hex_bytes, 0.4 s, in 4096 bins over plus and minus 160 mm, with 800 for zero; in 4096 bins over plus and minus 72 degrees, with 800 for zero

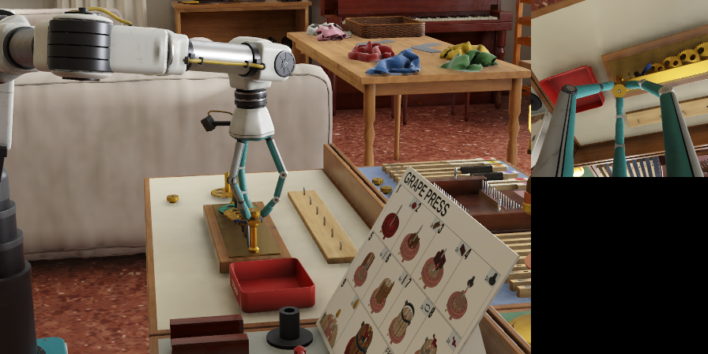R -32 501 1614, 0 100 0, 59 0 81, 25, tips 0 -18 200, 16 9 200, -16 10 200. Camera 616, 0 26 97, 100 2 0

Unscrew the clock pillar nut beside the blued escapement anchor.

8078038047FE802415F5980084B7DC7A27CA7CA8637B67D0
